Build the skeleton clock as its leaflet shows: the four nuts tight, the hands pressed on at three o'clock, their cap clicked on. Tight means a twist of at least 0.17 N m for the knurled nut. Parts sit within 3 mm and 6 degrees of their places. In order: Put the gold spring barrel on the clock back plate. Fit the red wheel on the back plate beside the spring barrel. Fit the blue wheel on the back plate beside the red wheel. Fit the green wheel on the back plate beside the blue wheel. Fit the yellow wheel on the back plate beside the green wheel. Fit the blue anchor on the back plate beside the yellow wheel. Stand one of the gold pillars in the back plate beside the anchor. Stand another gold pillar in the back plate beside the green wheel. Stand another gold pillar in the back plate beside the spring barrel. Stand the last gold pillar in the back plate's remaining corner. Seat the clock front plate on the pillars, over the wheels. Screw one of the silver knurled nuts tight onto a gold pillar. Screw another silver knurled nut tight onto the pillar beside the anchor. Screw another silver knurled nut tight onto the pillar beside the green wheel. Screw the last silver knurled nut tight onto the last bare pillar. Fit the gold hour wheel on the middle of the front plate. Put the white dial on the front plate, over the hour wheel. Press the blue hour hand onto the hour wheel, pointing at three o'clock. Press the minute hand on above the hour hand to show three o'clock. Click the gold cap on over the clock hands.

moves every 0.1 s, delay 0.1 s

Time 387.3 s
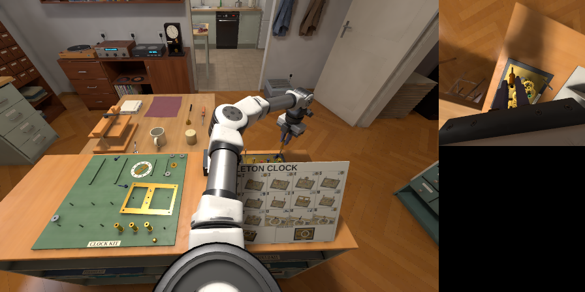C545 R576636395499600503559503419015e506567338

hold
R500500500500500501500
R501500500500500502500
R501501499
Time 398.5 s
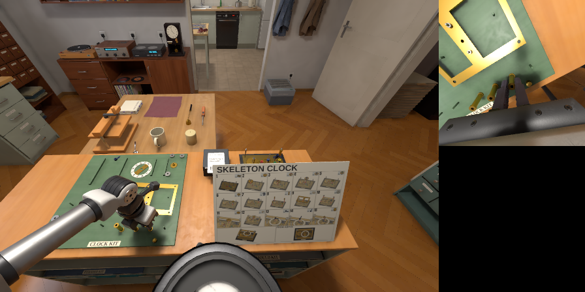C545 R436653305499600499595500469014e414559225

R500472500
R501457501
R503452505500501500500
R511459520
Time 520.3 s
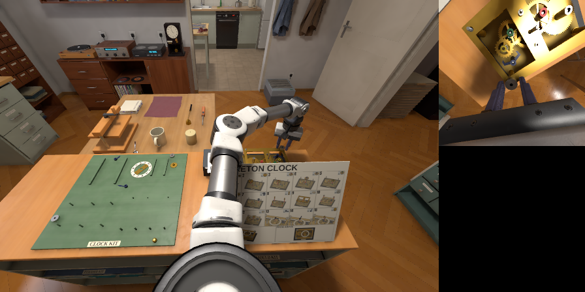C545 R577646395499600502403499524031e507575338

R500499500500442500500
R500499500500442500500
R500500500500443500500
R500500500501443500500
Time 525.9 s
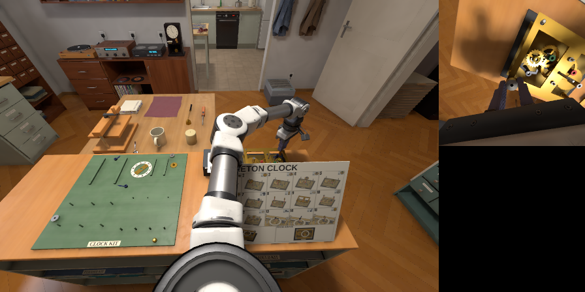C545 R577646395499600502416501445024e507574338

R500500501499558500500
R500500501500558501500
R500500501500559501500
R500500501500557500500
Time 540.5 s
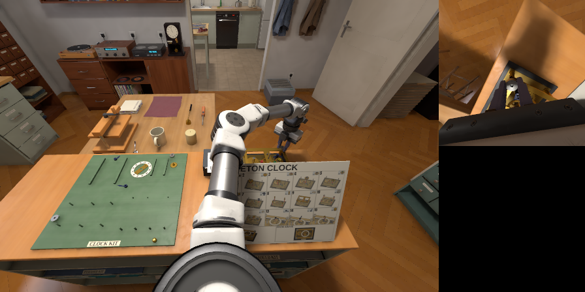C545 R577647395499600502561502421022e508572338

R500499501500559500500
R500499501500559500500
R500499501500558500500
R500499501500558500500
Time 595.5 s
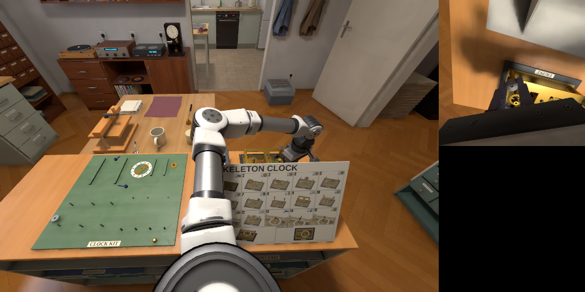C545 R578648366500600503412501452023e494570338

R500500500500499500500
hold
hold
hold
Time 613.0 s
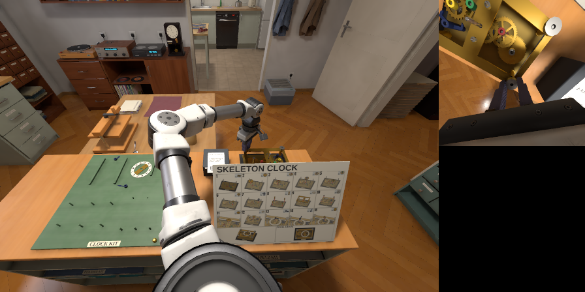C545 R532646393500600503426501433022e468568332

R500500500500555502500
R500500500500555502500
R499500500500555502500
R499500500500555502500
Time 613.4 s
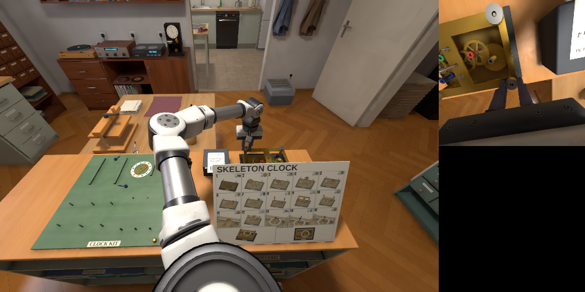C545 R532646393499600503400499505022e467570332

R499500500500552502500
R499500500500534502500
hold
R499500500500502501500
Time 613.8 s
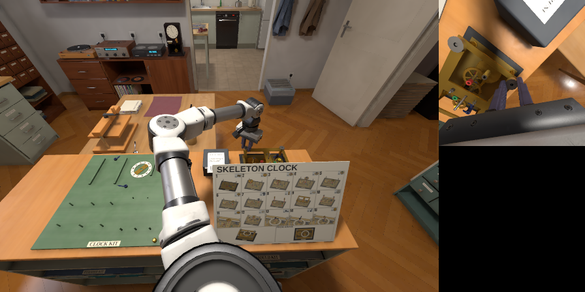C545 R532646393499600503420498560022e467571332

hold
hold
R499500500500500500510
R499500500500500500509
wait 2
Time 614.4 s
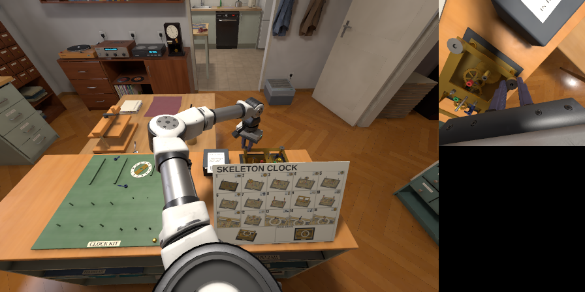C545 R532646393500600503421498561022e467571332

hold
hold
R500500500500496500500
R500500500500477500500
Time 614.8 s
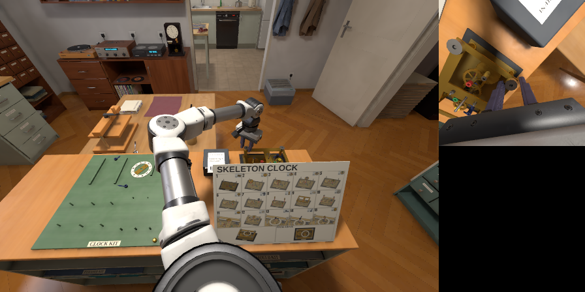C545 R532646393499600503421498561031e467571332

R500500500500456500500
R501500500500445499500
R500500500500442499500
R500500500500442499500
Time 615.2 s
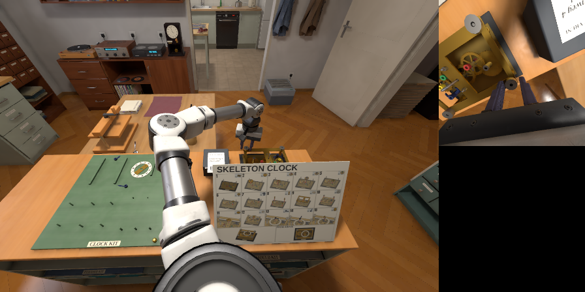C545 R532646393499600503400499504031e467570332

R500500500501442499500
R500500500501442499500
R500500500500442499500
R500500500500443499500
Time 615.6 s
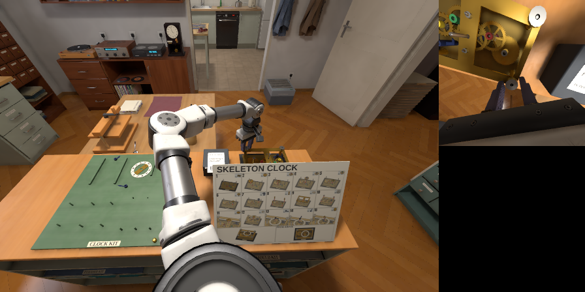C545 R532646393499600503423501437031e468568332

R500500500500443499500e503491500
R500500499500442499500
R500499500500442499500
R500500500501442499500
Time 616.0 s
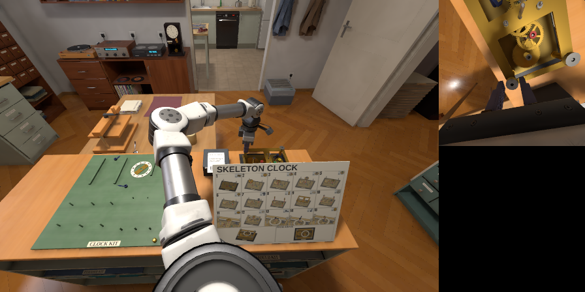C545 R532646393499600503494503400031e469565332

R500500500501442499500
R500500499500443499500
R500500500500443499500
R500500500500442499500
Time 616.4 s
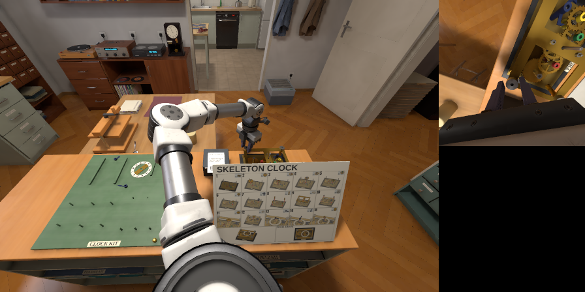C545 R532646393499600503569503427031e469563332

R500500500500442499500
R500500500500442499500
R500500500501442499500
R500501500500442500500
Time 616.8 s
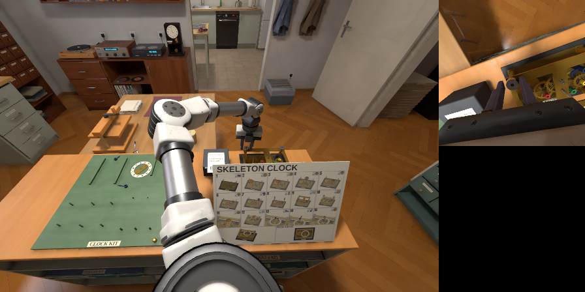C545 R532646393499600503599500512031e471559332

R500500500500443500500
R500500500500443499500
R500500499501442499500
R500500500500442499500
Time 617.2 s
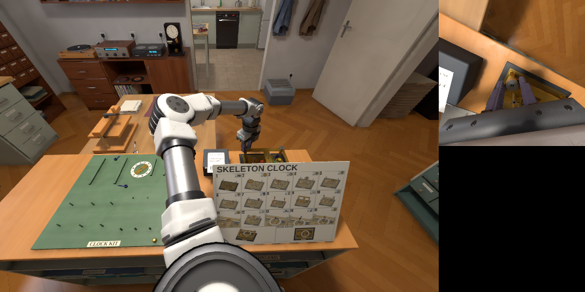C545 R532646393499600503559498580031e473555332

R500500500500442499500
R500501500500442500500
R501500500500446500500
R500500500500466500500
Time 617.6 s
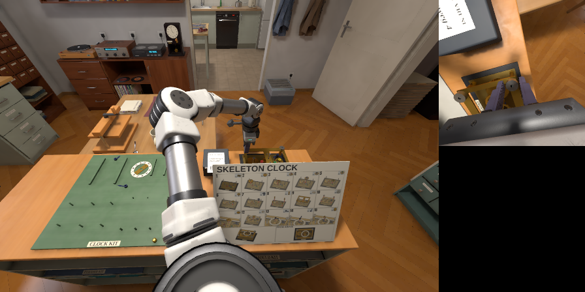C545 R532646393499600503491497600031e475552332

R499500500500486500500
hold
hold
R500500500500501500485
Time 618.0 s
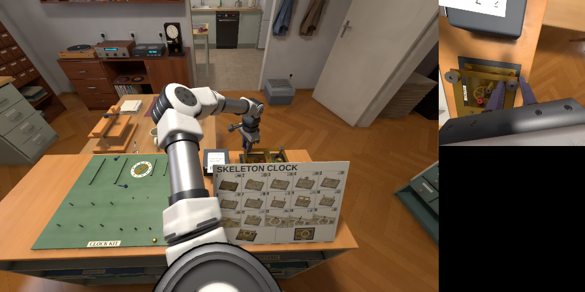C545 R532646393499600503461497592031e477551332

hold
hold
hold
hold
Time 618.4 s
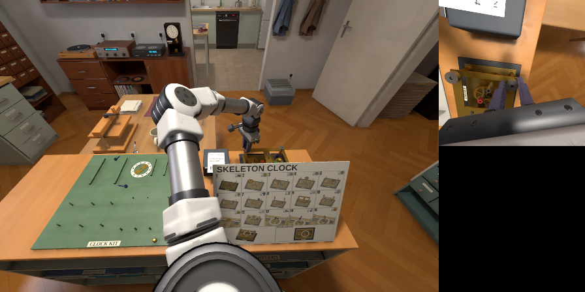C545 R532646393499600503461497592024e477551332

hold
R500500500500504500500
R500500500500522500490
R500500500500543500500
R500499500500555500500
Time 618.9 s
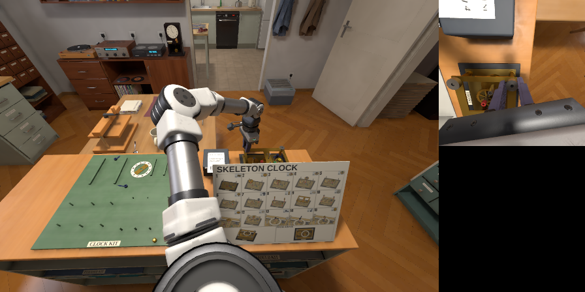C545 R532646393499600503481497598024e476552332

R500499500500557501500
R500499500500557501500
R500499500500557501500
R500499499499557501500
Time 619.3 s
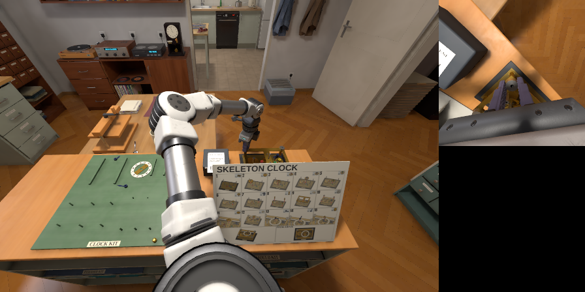C545 R532646394499600503566498575024e473557332

R500499499499558501500
R500499499499558501500
R500499499500557501500
R500499499500557501500
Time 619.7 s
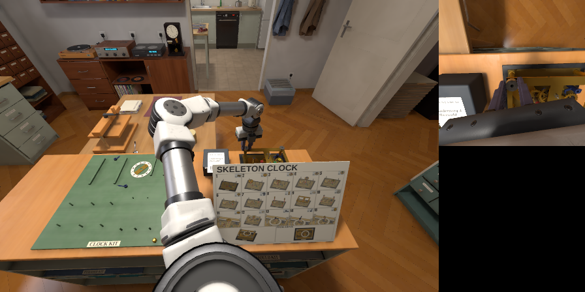C545 R532646394499600503599500513024e471559332

R499499499499557501500
R499499499499558502500
R499499499500557502500
R499499499500557501500
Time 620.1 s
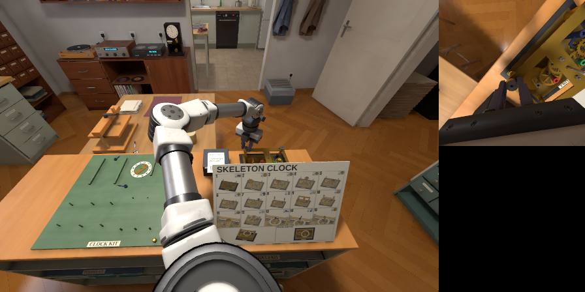C545 R532646393499600503577503437024e470563332

R499499500499557501500
R499499500500558502500
R499499500500558502500
R499499500500557501500
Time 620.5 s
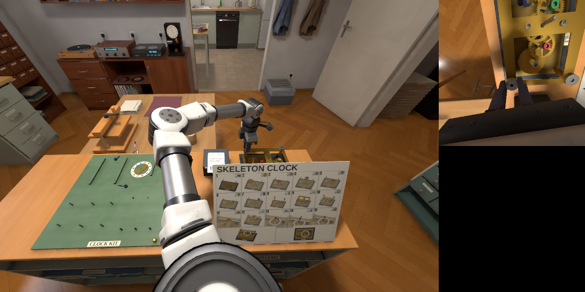C545 R532646393499600503497503400023e468566332

R499499500500557501500
R500499500500557501500
R500499500500557501500
R499499500500557501500
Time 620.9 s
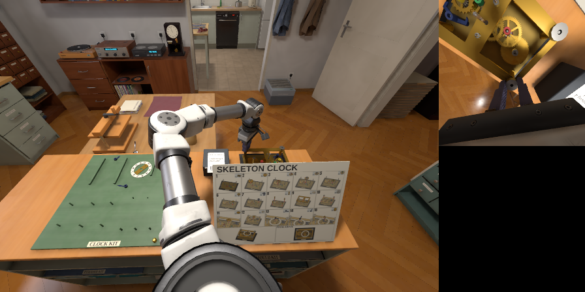C545 R532646393500600503425502433022e467569332

R499499500500558502500
R499499500500558502500
R499499500500557502500
R499499500500557502500
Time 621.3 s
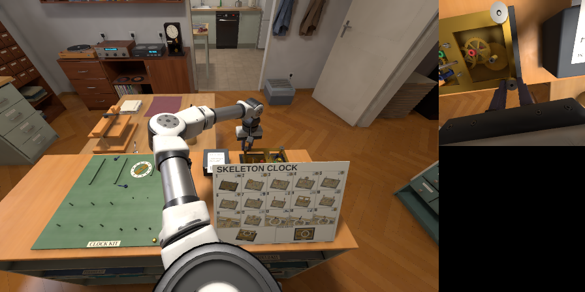C545 R532646393500600503400500499022e467570332

R499499500500554502500
R499499500500535501500
hold
R499499500500502501500
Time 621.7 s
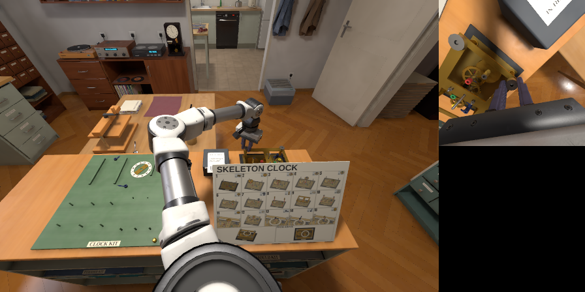C545 R532646393500600503418498557022e467571332

hold
R499499500500500501510
R499499500500500501509
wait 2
R500500500500495500500
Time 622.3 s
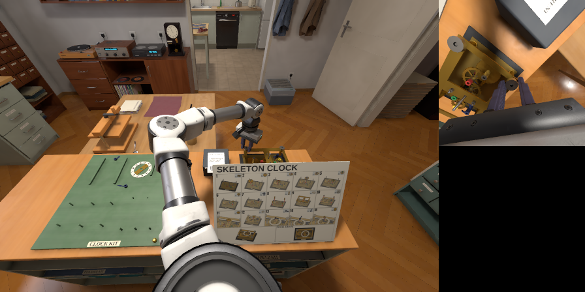C545 R532646393499600503418498557032e467571332

R501500500500477500500
R500500500500456499500
R500500500501445499500
R500501500500442499500
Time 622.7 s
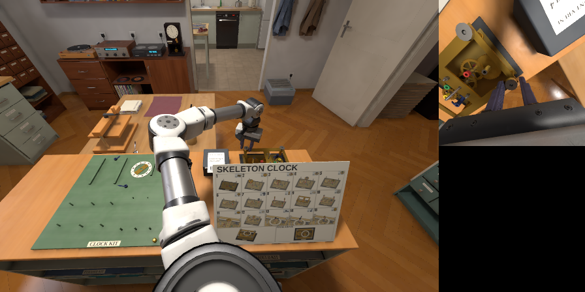C545 R532646393499600503404498530031e467571332

R501500500500442499500
R500500500500442499500
R500500500500442499500
R500500500500442499500
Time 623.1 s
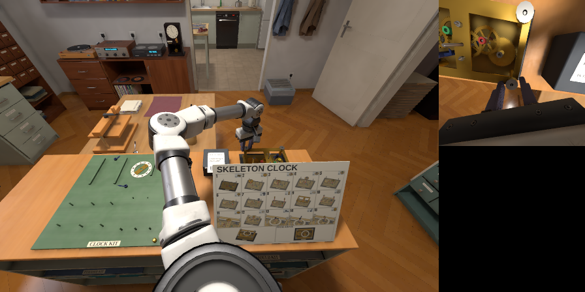C545 R532646393499600503413501450031e467569332

R500500500500443499500
R500500500500443499500e503490500
R500500499500442499500
R500500500501442499500
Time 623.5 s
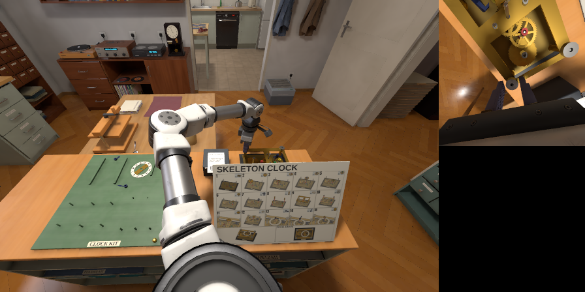C545 R532646393499600503477502403031e468567332

R500500500501442499500
R500500500500442499500
R500500500500443499500
R500500500500443499500
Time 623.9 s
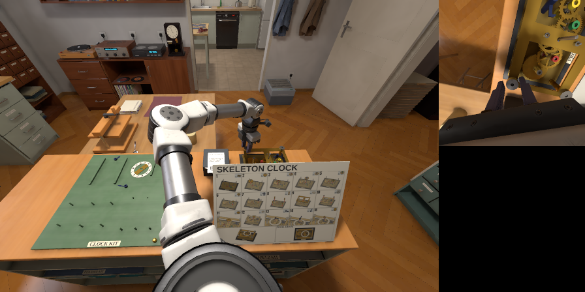C545 R532646393499600503557503418031e469564332

R500500500500442499500
R500500499500442499500
R500500500500442499500
R500500500500442499500
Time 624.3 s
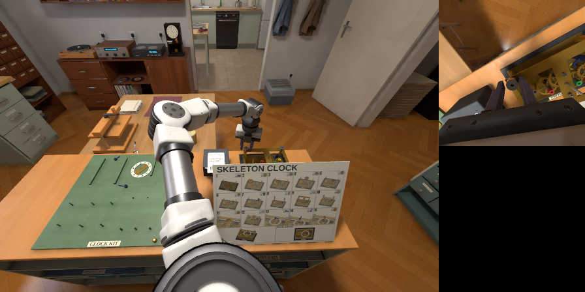C545 R532646393499600503599501485031e470561332

R500500500500442500500
R500500500500443500500
R500500500501443499500
R500500500501442499500
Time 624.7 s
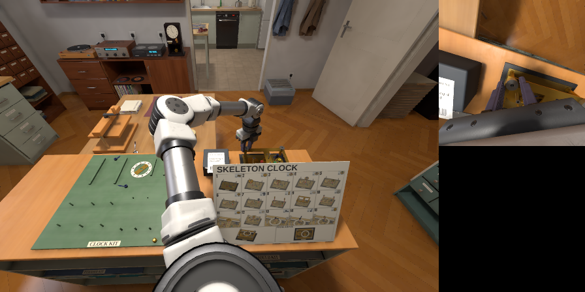C545 R532646394499600503572499570031e473557332

R500500500500442499500
R500500500500442499500
R500501500500442499500
R501500499500446499500
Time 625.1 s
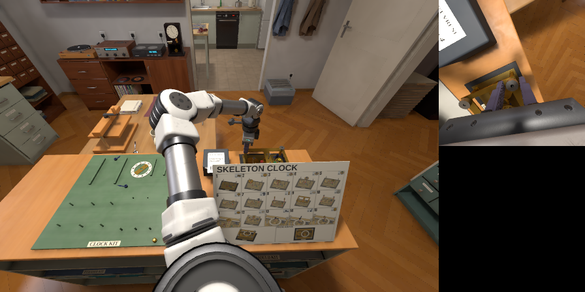C545 R532646394499600503507497600031e474554332

R500500500500466500500
R499500500500486500500
hold
R500500500
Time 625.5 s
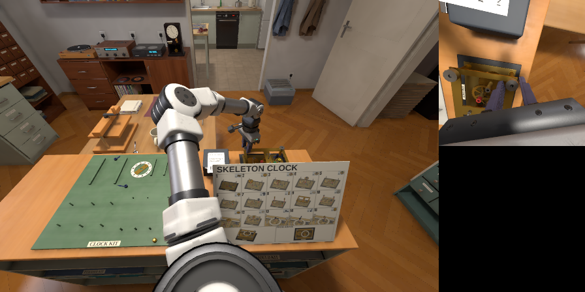C545 R532646394499600503457497590031e476551332

R500500500500501500485
hold
R500500500
hold
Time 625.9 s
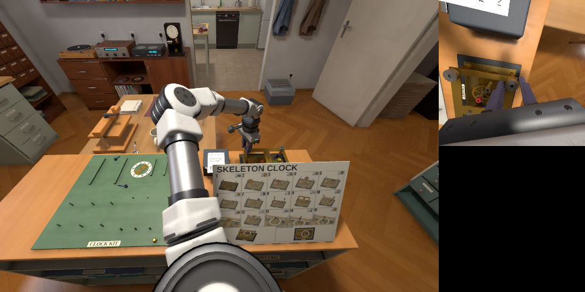C545 R532646393499600503457497590031e476551332

hold
hold
R500500500500504500500
R500500500500523501500
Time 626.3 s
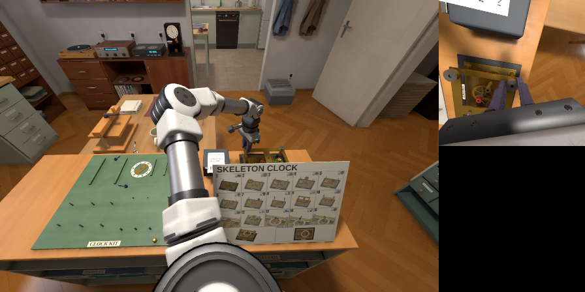C545 R532646393499600503457497590024e476551332

R500500500500543501490
R500500500500555501500
R500499500500557501500
R500499500499558501500
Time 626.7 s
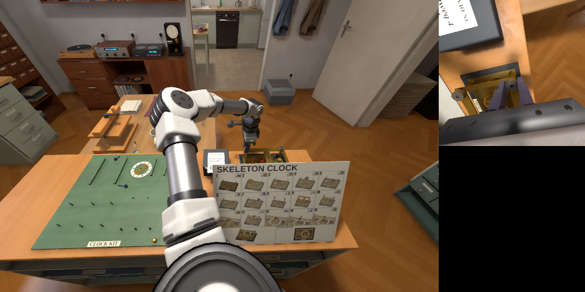C545 R532646393499600503507497600024e474554332

R500499500499558501500
R500499499500558501500
R500499499500558501500
R500499499499558501500
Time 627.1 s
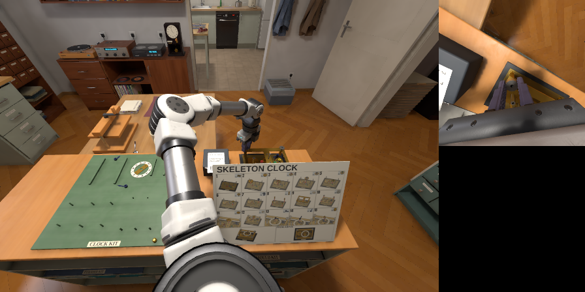C545 R532647394499600503578499563024e472558332

R500499499499558501500
R500499499499558501500
R499499499499557501500
R499499499499557501500
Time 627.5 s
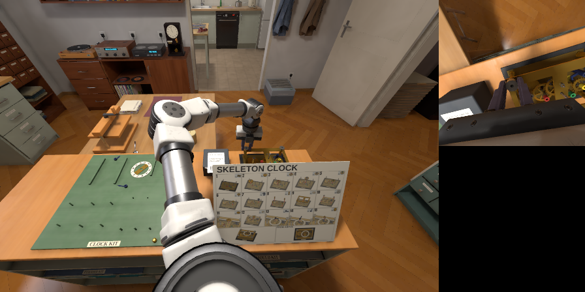C545 R532647394499600503599501485024e470561332

R499499499500558501500
R499499499500558502500
R499499500500558502500
R499499500500558502500
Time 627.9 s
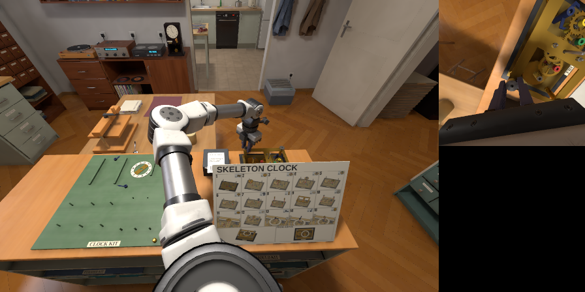C545 R532647393500600503557503418024e469565332

R499499500500558501500
R499499500500558501500
R499499500500557501500
R499499501500557501500
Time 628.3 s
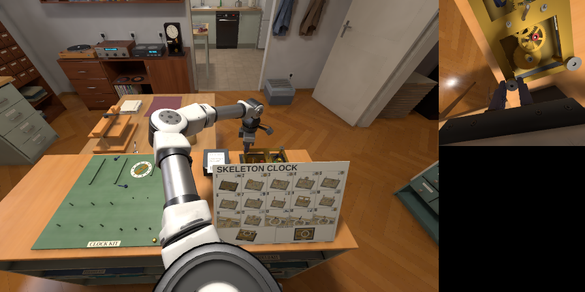C545 R532647393500600503478502403024e468567332

R499499501500558501500
R499499501501558501500
R500499500501558501500
R500499500500558501500
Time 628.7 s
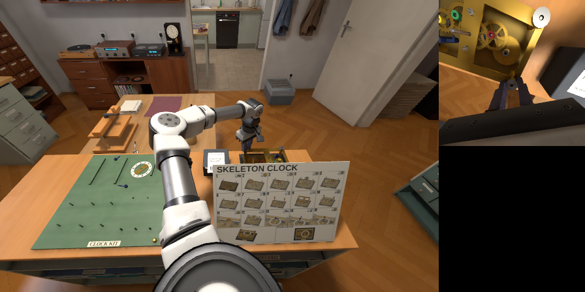C545 R532647393499600503414501450023e468569332

R499499500500558501500
R499499500500558502500
R499499500500554502500
R499499500500535501500
